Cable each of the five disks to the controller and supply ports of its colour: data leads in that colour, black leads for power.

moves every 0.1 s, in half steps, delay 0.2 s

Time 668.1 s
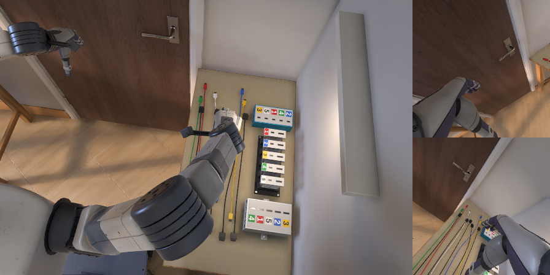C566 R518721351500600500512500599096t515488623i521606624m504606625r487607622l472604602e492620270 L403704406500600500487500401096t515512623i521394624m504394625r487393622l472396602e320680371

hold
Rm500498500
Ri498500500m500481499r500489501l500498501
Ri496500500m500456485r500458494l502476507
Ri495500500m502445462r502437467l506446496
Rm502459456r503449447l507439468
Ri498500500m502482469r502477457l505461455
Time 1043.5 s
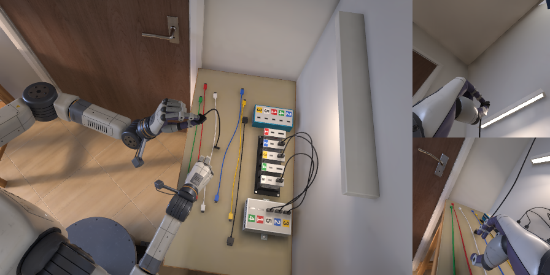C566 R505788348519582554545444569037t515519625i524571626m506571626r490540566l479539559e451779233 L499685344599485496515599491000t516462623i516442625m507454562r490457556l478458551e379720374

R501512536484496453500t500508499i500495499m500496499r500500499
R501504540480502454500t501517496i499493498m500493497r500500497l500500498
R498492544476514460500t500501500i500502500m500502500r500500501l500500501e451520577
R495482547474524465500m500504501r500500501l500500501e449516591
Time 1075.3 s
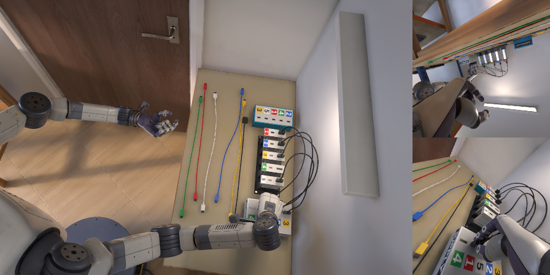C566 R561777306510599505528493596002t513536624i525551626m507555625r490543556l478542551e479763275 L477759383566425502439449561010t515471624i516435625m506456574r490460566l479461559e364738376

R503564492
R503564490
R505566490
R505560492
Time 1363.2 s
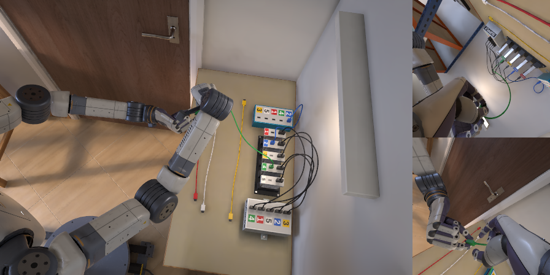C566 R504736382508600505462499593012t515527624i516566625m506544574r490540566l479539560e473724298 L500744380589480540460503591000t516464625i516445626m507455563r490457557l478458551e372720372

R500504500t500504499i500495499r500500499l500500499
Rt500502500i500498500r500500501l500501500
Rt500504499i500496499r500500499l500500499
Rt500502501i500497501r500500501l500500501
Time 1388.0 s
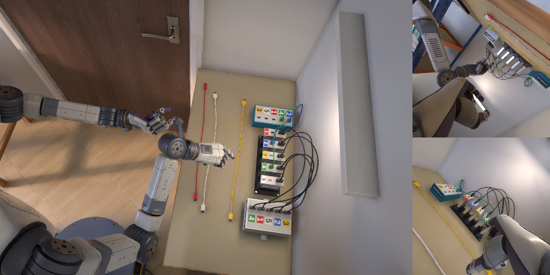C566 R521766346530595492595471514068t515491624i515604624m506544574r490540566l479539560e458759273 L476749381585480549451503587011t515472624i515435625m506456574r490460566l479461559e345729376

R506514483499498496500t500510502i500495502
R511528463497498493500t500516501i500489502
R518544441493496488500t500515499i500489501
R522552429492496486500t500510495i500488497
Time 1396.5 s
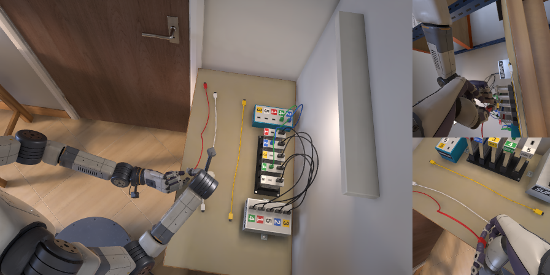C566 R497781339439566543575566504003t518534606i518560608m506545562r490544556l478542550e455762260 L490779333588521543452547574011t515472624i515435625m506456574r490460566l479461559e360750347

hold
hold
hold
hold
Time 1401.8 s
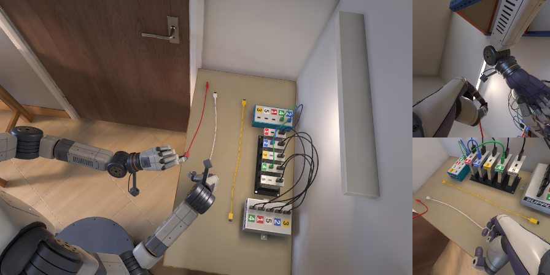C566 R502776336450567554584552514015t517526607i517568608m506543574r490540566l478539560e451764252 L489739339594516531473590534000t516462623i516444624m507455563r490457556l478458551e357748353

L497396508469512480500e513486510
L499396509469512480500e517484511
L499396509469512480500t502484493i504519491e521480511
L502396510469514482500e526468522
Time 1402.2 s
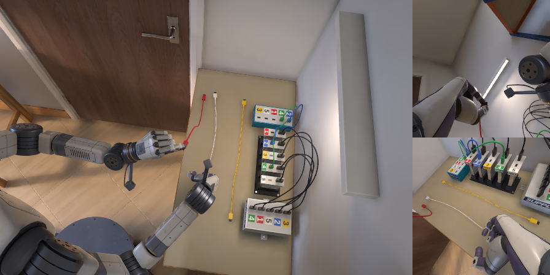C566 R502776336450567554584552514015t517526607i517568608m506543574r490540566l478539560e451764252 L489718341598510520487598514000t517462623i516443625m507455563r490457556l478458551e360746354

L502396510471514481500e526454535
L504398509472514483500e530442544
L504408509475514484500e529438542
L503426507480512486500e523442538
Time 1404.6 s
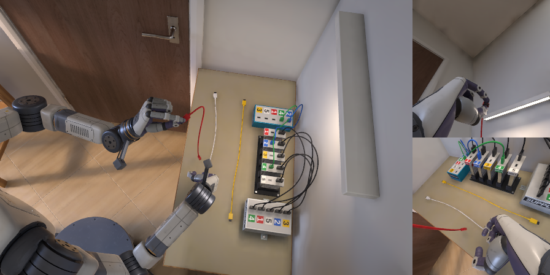C566 R502776336450567554584552514015t517526607i517568608m506543574r490540566l478539560e451764252 L490681344600492501508597478000t513458621i528448624m506455563r490457556l478458551e369727367

Lt514484494i500518492
Lt513480492i502516493
hold
Li500519491
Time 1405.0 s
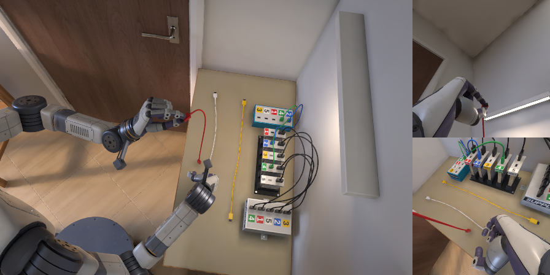C566 R502776336450567554584552514015t517526607i517568608m506543574r490540566l478539560e451764252 L490681344600492501508597478000t516463624i521445625m506455563r490457556l478458551e369727367

Lt502481493i503516493
hold
Lt496483493i503517492
hold
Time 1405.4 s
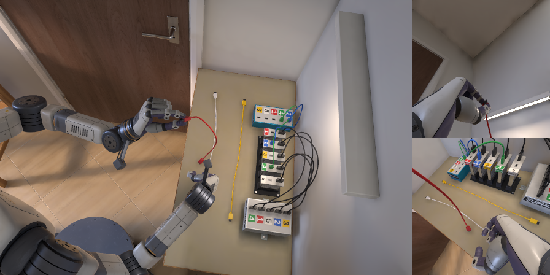C566 R502776336450567554584552514015t517526607i517568608m506543574r490540566l478539560e451764252 L490681344600492501508597478000t524461623i516445624m507455563r490457556l478458551e369727367

hold
hold
Lt496483493i503519492
hold
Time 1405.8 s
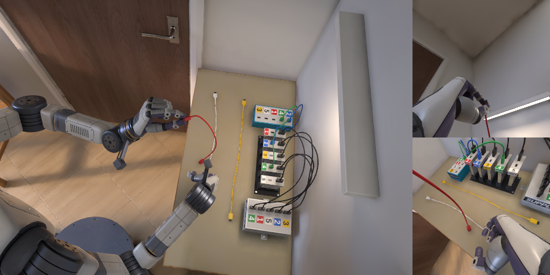C566 R502776336450567554584552514015t517526607i517568608m506543574r490540566l478539560e451764252 L490681344600492501508597478000t522461623i516444625m507455563r490457556l478458551e369727367

hold
Lt498484493i501521490
hold
hold
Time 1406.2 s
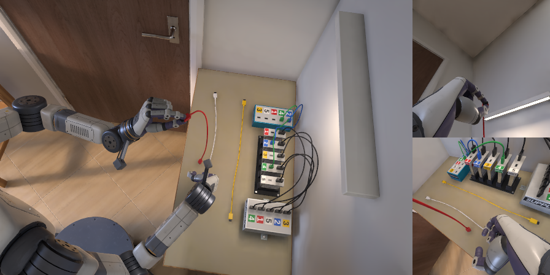C566 R502776336450567554584552514015t517526607i517568608m506543574r490540566l478539560e451764252 L490681344600492501508597478000t518461623i520443625m506455563r490457556l478458551e369727367

Lt503483493i504519491
hold
hold
hold
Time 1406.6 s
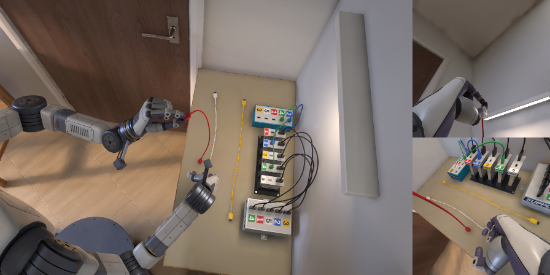C566 R502776336450567554584552514015t517526607i517568608m506543574r490540566l478539560e451764252 L490681344600492501508597478000t517462623i516444624m507455563r490457556l478458551e369727367

Lt500482493
hold
hold
hold
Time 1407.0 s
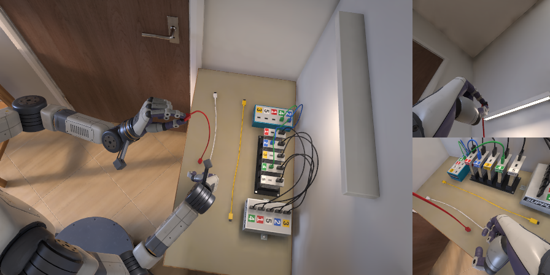C566 R502776336450567554584552514015t517526607i517568608m506543574r490540566l478539560e451764252 L490681344600492501508597478000t518462623i516444624m507455563r490457556l478458551e369727367

hold
Rt500499502i499503504
Rt501491511i498512513
Rt502476517i498526516
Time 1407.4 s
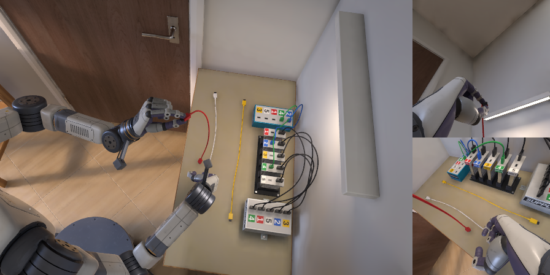C566 R502776336450567554584552514015t517526607i517568608m506543574r490540566l478539560e451764252 L490681344600492501508597478000t518462623i516444624m507455563r490457556l478458551e369727367

Rt498467513i499529511
Rt499472505i500523503
Rt497485500
Rt498494499 Lt499482493
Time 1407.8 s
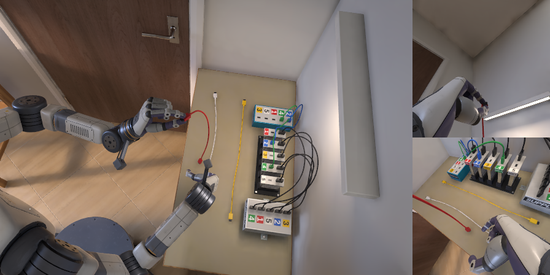C566 R502776336450567554584552514058t517498624i515598625m506543574r490540566l478539560e451764252 L490681344600492501508597478000t518462623i516444624m507455563r490457556l478458551e369727367

hold
Ri500501500
hold
R500500500501500497500t500508502i500492502
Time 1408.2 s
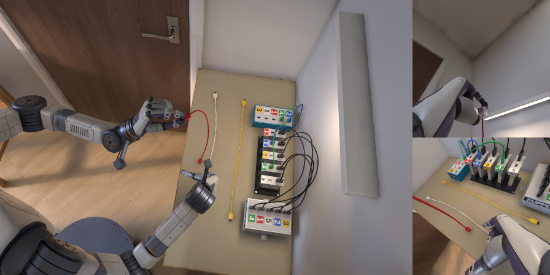C566 R502776336450567554584552514071t515488623i515605624m506543574r490540566l478539560e451764252 L490681344600492501508597478000t517462623i516444624m507455563r490457556l478458551e369727367

R493506503499496492500t500517502i500488502
R484512504496492484500t500515501i500488501
R475518508493486477500t500511500
R469522508492480469500t500508499
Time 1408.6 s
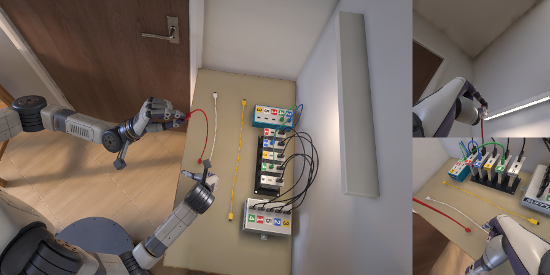C566 R502777336451569553586549515054t515499625i515593627m506543574r490540566l478539560e450764251 L490681344600492501508597478000t516462623i516444624m507455563r490457556l478458551e369727367

R466526511490476463500t500512500i500495499
R464528512489474459500t500512500i500491500
R463526514489474459500t500511500i500490500
R465526514487474460500t500509500i500490500
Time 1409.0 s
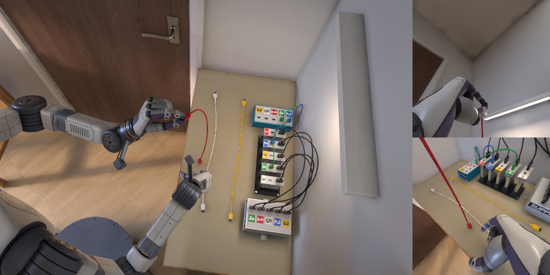C566 R496782338462582542592530525038t515512625i515587626m506543574r490540566l478539560e447765246 L490681344600492501508597478000t516462623i516444624m507455563r490457556l478458551e369727367

R465524516485472461500t500507500i500489500
R468522517483472462500t500501500i500494500
R471520520481472462500t500502500i500494500
R475518523479472463500t500504499i500494499r500500499l501500499
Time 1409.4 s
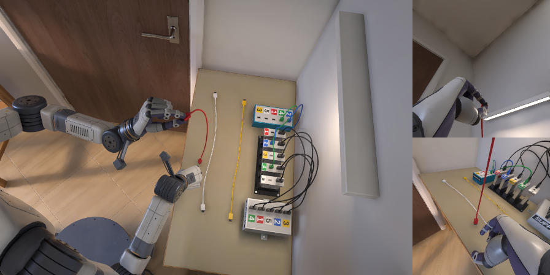C566 R489787340480594527591508541021t515523625i515574626m506543574r490540566l478539560e446765243 L490681344600492501508597478000t516462623i516444624m507455563r490457556l478458551e369727367

R478514526478472466500t500502500i500497500r500499500
R481510529476474466500i500499500r500499500
R489506532471474469500r500500501
R496500538468476472500r500501500
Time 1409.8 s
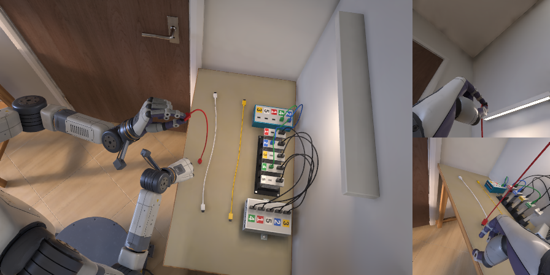C566 R485791344501599510581494558016t515525624i515569626m507543574r490540566l479539559e449764246 L490681344600492501508597478000t516462623i516444624m507455563r490457556l478458551e369727367

R508490544463478478500
R518480547459482482500
R530470550454488488500
R537466552453492490500
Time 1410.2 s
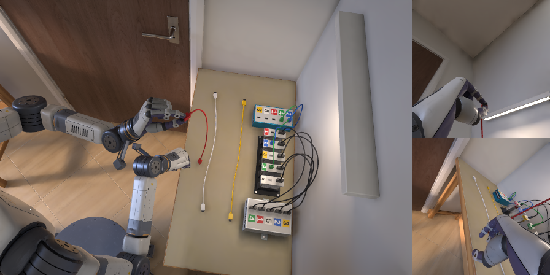C566 R486790351519598488570495572017t515524625i515570626m507543574r490540566l479539559e455762261 L490681343600492501508597478000t516462623i516444624m507455563r490457556l478458551e369727367

R542468548454494492500
R546476542453492495500
R548490529457494495500
R546506514464494495500
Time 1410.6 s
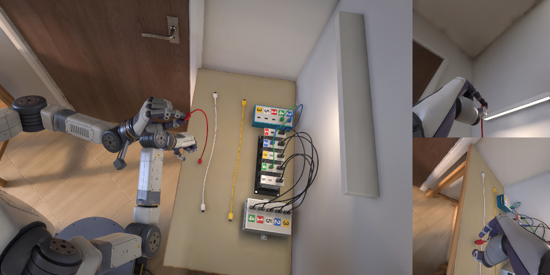C566 R494784360527587459565515574017t515524625i515570626m507543574r490540566l479539559e462753283 L490681344600492501508597478000t516462623i516444624m507455563r490457556l478458551e369727367

R535518497477496496500
R525522488489498498500 Lt499482493i503519491
R512518487
hold
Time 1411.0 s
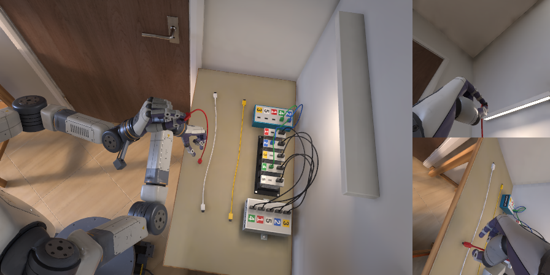C566 R503784361530575441564530571017t515524625i515570626m507543574r490540566l479539559e465748290 L490682344600492501508597478000t516462623i517444624m507455563r490457556l478458551e369727367

Lt506484494i495516492
R500500500 Lt509488496i494510496
hold
Lt514490497i500512494
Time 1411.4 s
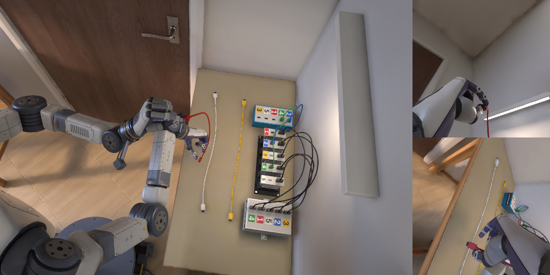C566 R504786360530575441563530571017t515524625i515570626m507543574r490540566l479539559e465749289 L490681344600492501508597478000t504453619i521452622m506455563r490457556l478458551e369727367

hold
hold
hold
Lt512492498i497508496
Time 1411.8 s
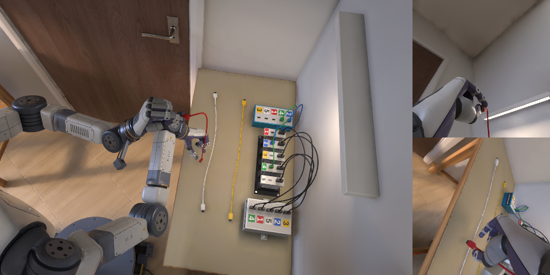C566 R504786360530575441563530571017t515524625i515570626m507543574r490540566l479539559e465749289 L490681344600492501508597478000t504451618i523455621m506455563r490457556l478458551e369727367

hold
hold
hold
hold
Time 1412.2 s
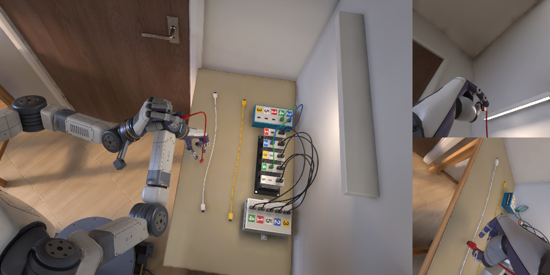C566 R504786360530575441563530571017t515524625i515570626m507543574r490540566l479539559e465749289 L490681344600492501508597478000t507446617i524456621m506455563r490457556l478458551e369727367

hold
Li498502499
Lt502513507i495489506m500502512r500503510l501503509
Li495489506
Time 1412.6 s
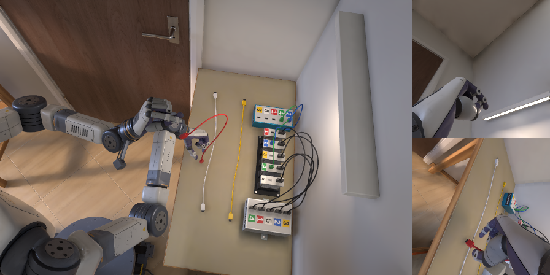C566 R504786360530575441563530571017t515524625i515570626m507543574r490540566l479539559e465749289 L490681344600492501508597478000t513445617i522460619m506455563r490457556l478458551e369727367

Lt503510506i496492504
Lt506503502i499500500m500500502r500500501l500500501
Lt508494498i501509496m500500497r500500497l500500498
Lt508501501i500502499l501500497
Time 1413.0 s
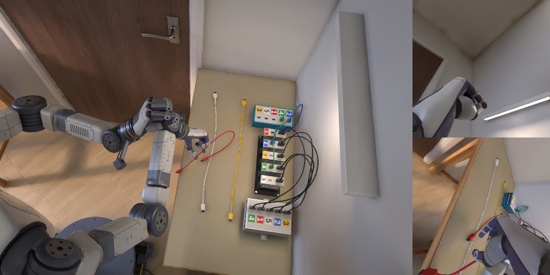C566 R504786360530575441564530571017t515524625i515570626m507543574r490540566l479539559e465749289 L490681344600492501508597478000t508449620i518455623m506457574r490460566l479461560e369727367

Lt507506502i500495502m500500497r500500497l501499497
R498498501 Lt506506503r500500498l501500498
R495486508 Lt506509503i500491503r500500499
R488470520 Lt505516504i499485504m500500502r500500502l500500502
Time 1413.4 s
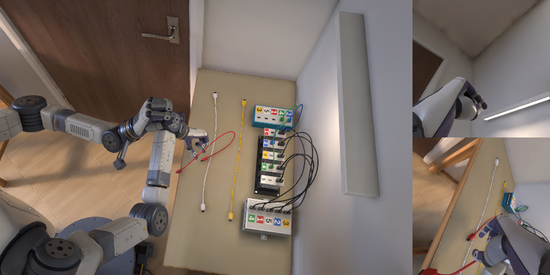C566 R504786360530575441564530571017t515524625i515570626m507543574r490540566l479539559e465749289 L490681344600492501508597478000t508450620i518456622m506456570r490460562l479461556e369727367

R482456524 Lt505521503i500480504l500500503
R477450524 Lt504520503i499480504m500500504r500500502
R479452517 Lt503511501i499489501r500500502l500500502
R483460511 Lr500500502
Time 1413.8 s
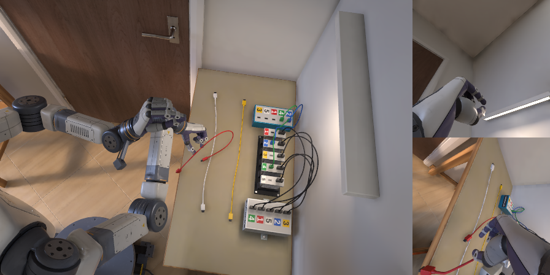C566 R501779364530575441563530571017t515524625i515570626m507543574r490540566l479539559e464746294 L490681344600492501508597478005t513468623i518438626m506456573r490460564l479461558e369727367

R491478504 Li498499499
Lt501500501
Li499500500
R500500500
